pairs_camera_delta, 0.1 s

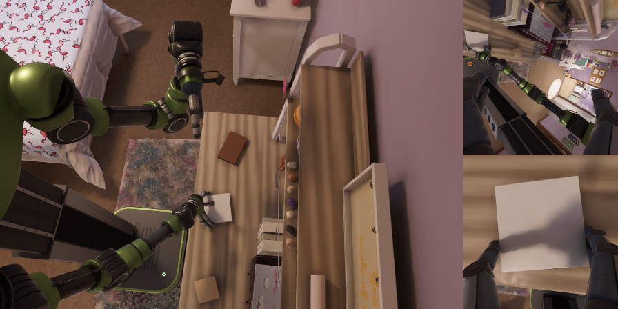R -101 246 1530, 42 29 86, 8 93 -35, 126, tips 0 -73 145, 12 74 146, -12 77 145. L -93 -78 892, 8 93 37, 10 36 -93, 126, tips 0 88 137, 12 -87 138, -12 -87 138. Camera 1539, 0 -35 -94

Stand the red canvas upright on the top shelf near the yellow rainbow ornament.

R: position x=+0 y=+0 z=+0 thumb thumb_x=+0 thumb_y=+2 thumb_z=+1 index index_x=+0 index_y=-2 index_z=+1 middle middle_x=+0 middle_y=-3 middle_z=+1 | L: position x=+0 y=+0 z=+0 thumb thumb_x=+0 thumb_y=+0 thumb_z=+0 index index_x=+0 index_y=+0 index_z=+0 middle middle_x=+0 middle_y=+0 middle_z=+0
